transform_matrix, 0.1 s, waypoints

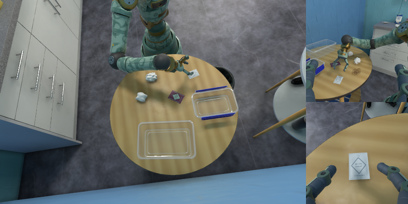R 425 -139 68, 25 65 -72, 93 -36 0, 46, tips 0 -29 96, 0 28 97. L 379 133 309, -15 -98 -12, -99 15 -1, 83, tips 0 50 96, 0 -49 97. Camera 738 -477 800, -38 13 -92, 65 75 -16
right matrix: 0.259 0.933 0.249 0.425 0.674 -0.359 0.646 -0.139 0.692 0.001 -0.722 0.068; gripper: 0.046; thumb: 0.000 -0.029 0.096; index: 0.000 0.028 0.097
left matrix: -0.024 -0.989 -0.146 0.379 -0.114 0.148 -0.982 0.133 0.993 -0.007 -0.116 0.309; gripper: 0.083; thumb: 0.000 0.050 0.096; index: 0.000 -0.049 0.097

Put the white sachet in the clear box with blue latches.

right matrix: 0.259 0.933 0.249 0.431 0.674 -0.359 0.646 -0.125 0.692 0.000 -0.722 0.018; gripper: 0.047
left matrix: -0.025 -0.989 -0.146 0.379 -0.114 0.148 -0.982 0.133 0.993 -0.008 -0.116 0.308
